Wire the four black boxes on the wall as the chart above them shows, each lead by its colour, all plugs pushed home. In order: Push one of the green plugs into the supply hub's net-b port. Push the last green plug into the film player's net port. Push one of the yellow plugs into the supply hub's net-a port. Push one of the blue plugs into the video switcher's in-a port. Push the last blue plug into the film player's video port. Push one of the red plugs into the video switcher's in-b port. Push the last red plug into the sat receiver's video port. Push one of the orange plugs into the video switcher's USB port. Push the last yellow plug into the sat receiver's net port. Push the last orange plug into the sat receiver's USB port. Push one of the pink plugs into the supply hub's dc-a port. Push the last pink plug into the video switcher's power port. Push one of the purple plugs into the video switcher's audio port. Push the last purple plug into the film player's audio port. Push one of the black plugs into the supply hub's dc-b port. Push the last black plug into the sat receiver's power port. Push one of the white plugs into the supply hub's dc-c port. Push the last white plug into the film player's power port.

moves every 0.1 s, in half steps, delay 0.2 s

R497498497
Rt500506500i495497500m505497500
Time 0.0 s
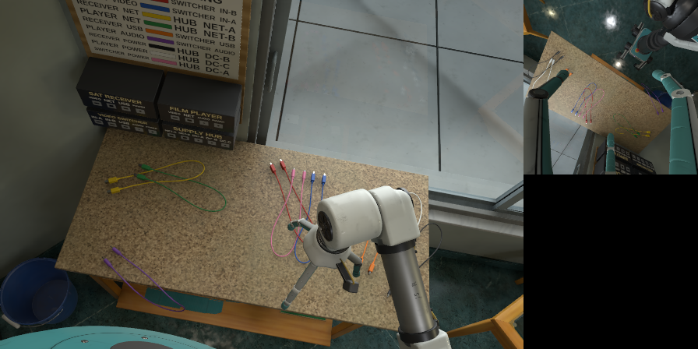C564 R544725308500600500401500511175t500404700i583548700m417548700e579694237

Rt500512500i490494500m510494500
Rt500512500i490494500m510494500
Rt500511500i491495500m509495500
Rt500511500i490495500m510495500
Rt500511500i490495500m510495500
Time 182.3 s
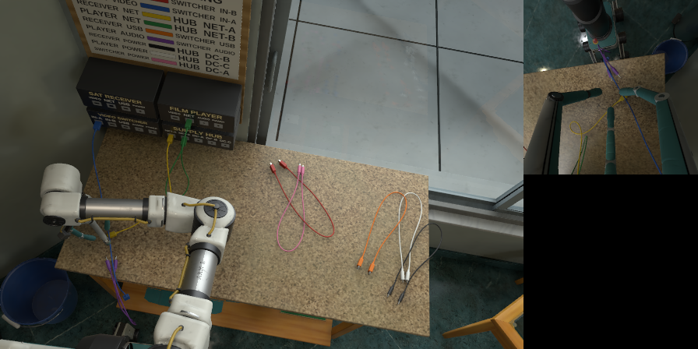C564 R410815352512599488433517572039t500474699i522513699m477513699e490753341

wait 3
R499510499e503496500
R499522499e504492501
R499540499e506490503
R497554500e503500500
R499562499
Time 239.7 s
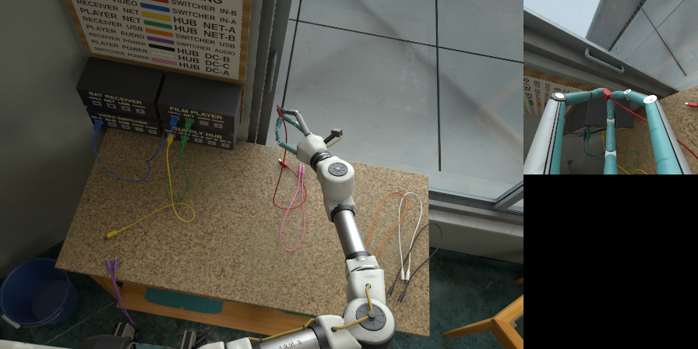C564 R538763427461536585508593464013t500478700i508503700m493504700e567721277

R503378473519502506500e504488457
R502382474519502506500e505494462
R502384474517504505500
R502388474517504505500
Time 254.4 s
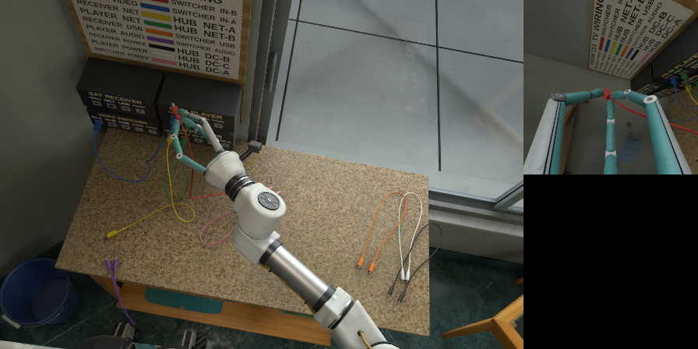C564 R472711386439512578488596476013t500478700i508503700m493505700e570714257

R466542475
R465544473
R465544473
R466542472
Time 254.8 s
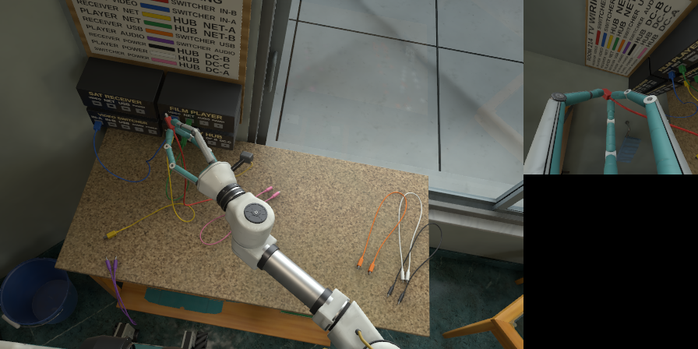C564 R468717382439512579488596477013t500478700i508503700m493505700e570716258

R468542473
R468538473
R469534477
R474528481
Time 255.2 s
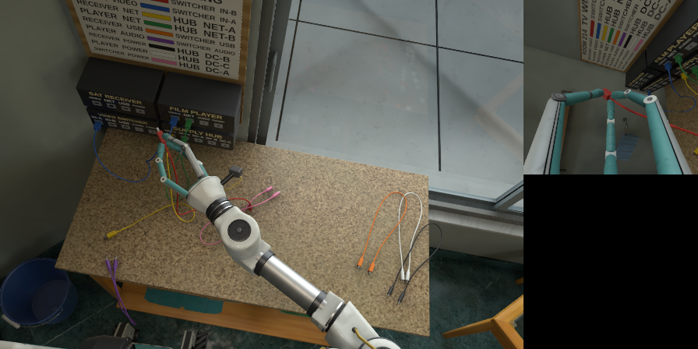C564 R462725378439511579488596477013t500478700i508503700m493505700e570719258

R478518485
R485508489
hold
hold
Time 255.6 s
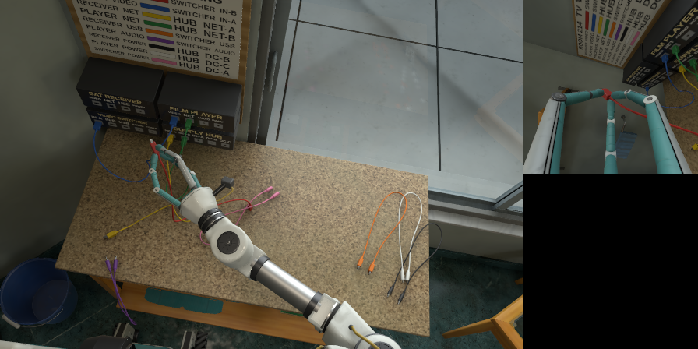C564 R458731374439511578488596477013t500478700i508503700m493505700e570721260

hold
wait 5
R497496500
hold
hold
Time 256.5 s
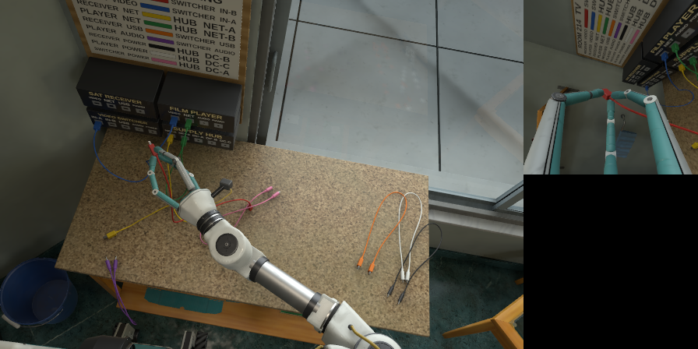C564 R458732374439512578488596476013t500478700i508503700m493505700e570721260

R496494499
hold
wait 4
Re499508489
hold
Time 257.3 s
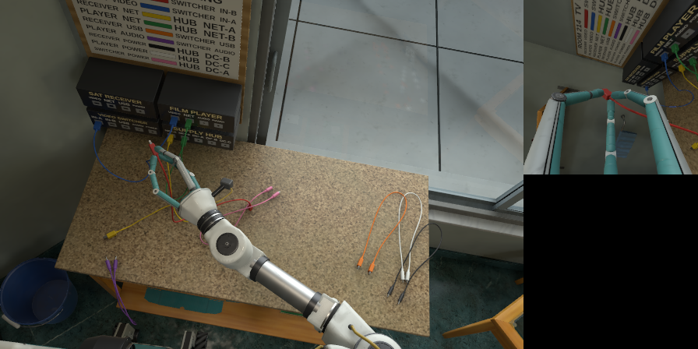C564 R458732374439511578488596477013t500478700i508503700m493505700e570721260

hold
hold
hold
hold
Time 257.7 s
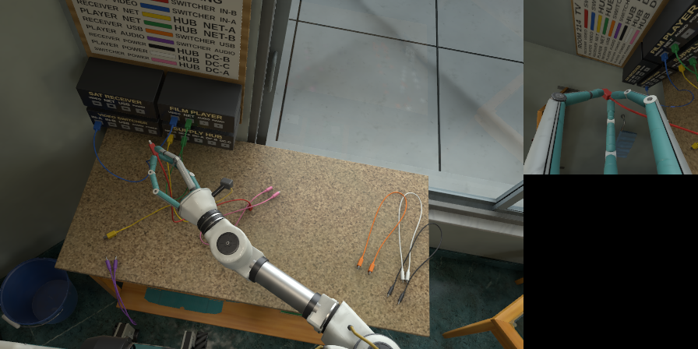C564 R458732374439512578488596476013t500478700i508503700m493505700e570722260

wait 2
R509486502501504499500
R523476507503506497500
R546460515504510498500
R563448522507512498500
R576438529508514497500
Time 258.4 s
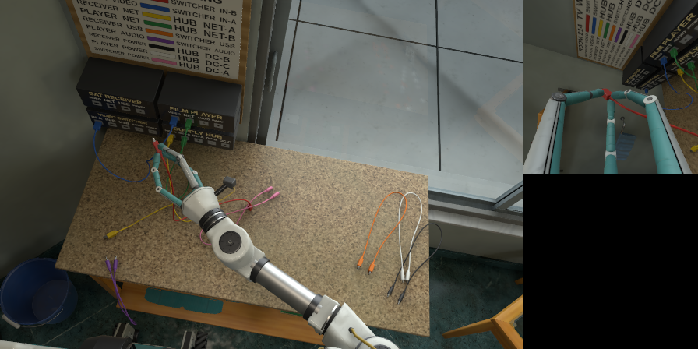C564 R461730375441511580488597478013t500478700i508503700m493505700e570721259

R582432532508516497500
R585430531508516497500e498482458
R586430530508518497500e500486462
R586430530510518495500e500488467
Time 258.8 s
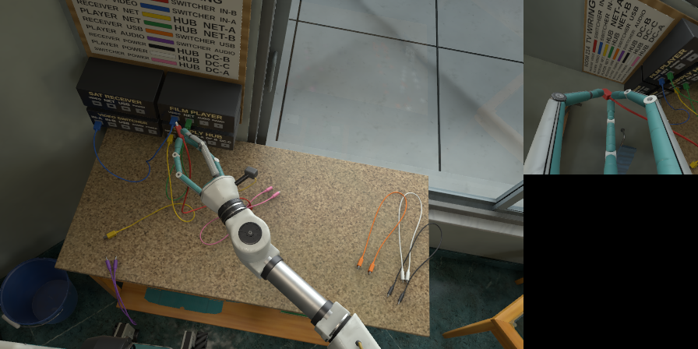C564 R475720381448509585488598483013t500478700i508503700m493505700e570720252

R585432531510518495500
R585436534510516495500
R584440536510516495500
R580454537510514495500
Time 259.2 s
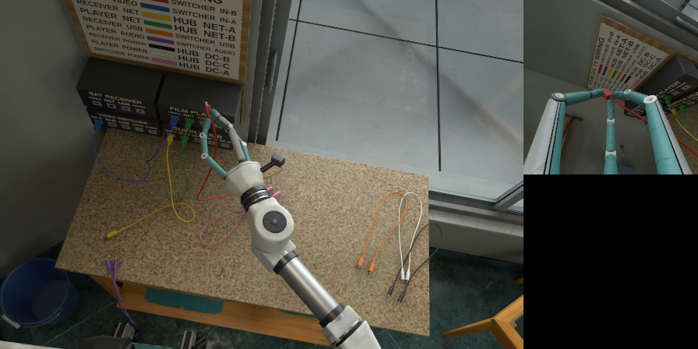C564 R491708388457505590489599489013t500478700i508503700m493505700e570718247

R575466539510512495500e500500500
R571478541508508497500e500502506
R567484539508508497500e500502508
R548488530508506497500
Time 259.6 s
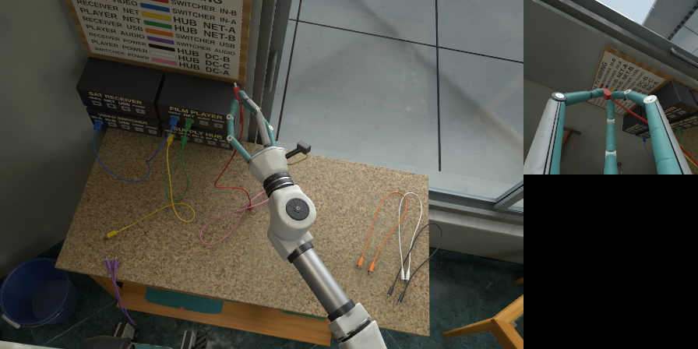C564 R506701395464501593491600496013t500478700i508503700m493505700e570717247

R528490517
R512490508
R506492503
R504492504501500499500
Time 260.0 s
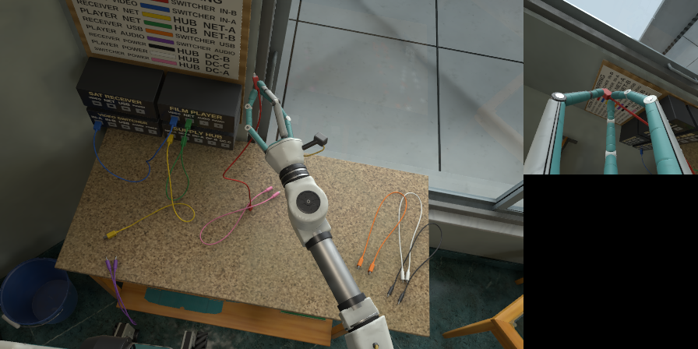C564 R515700401467498594493600500013t500478700i508503700m493505700e570717250

R503492506
R503490506
R504490504e500506503
R507490504503502500500e500502500
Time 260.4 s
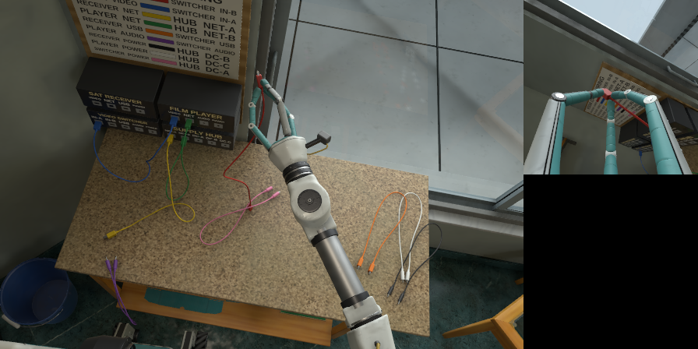C564 R517700402467498594493600500013t500478700i508503700m493505700e570717250

R509492505e500500500
R506490505
R502488504501500499500e500496500
R506490505504500498500
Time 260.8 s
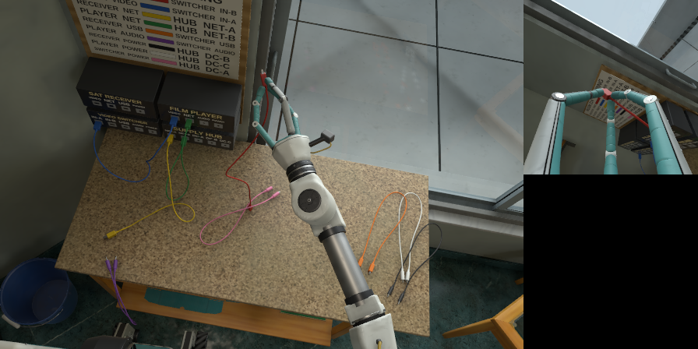C564 R520700404468497595493600501013t500478700i508503700m493505700e570718251

R523492516506502497500e500510508
R541494529507504498500
R550498537507504498500
R546508539
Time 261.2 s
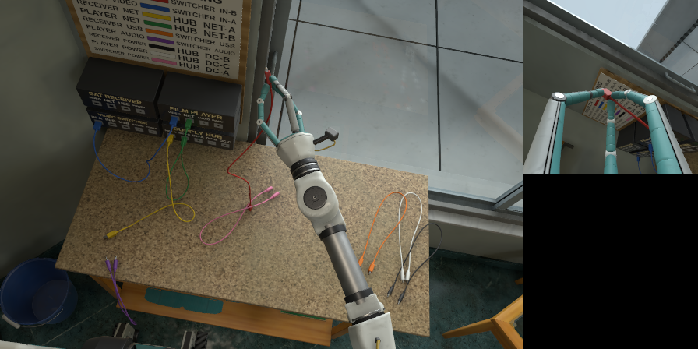C564 R523700406468496595495600502013t500478700i508503700m493505700e570721252

R546514536
R541518535e486568539
R538522535e481572542
R546536539e479578543
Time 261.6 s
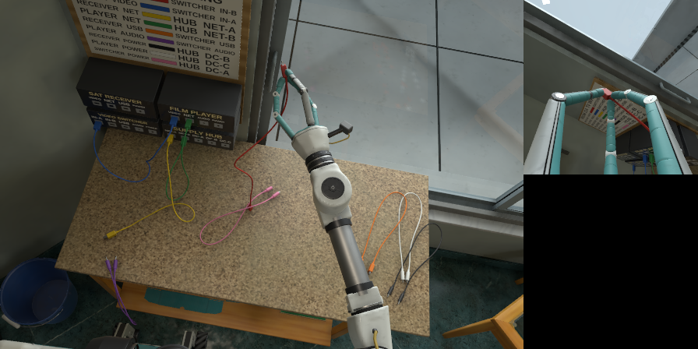C564 R532703412469494595495600505013t500478700i508503700m493505700e570728257

R560560541e476586541
R561558537e479574532
R537528525e486544528
R519512517e490528520
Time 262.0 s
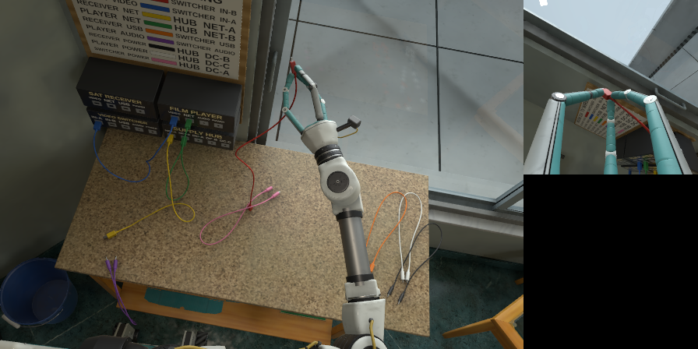C564 R539708419469494595495600505013t500478700i508503700m493505700e568737264

R508504510e494518513
Re496512504
hold
hold
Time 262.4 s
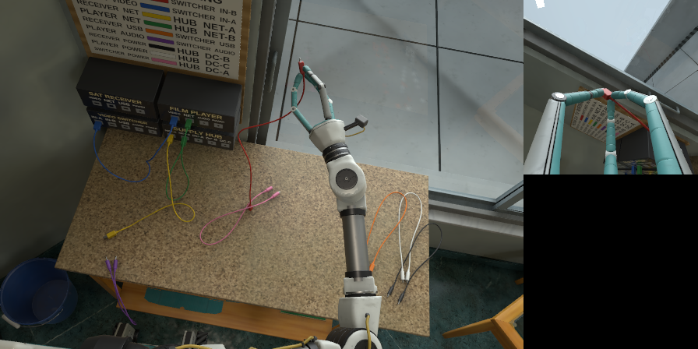C564 R544711422469493595495600505013t500478700i508503700m493505700e566743268

hold
hold
hold
hold
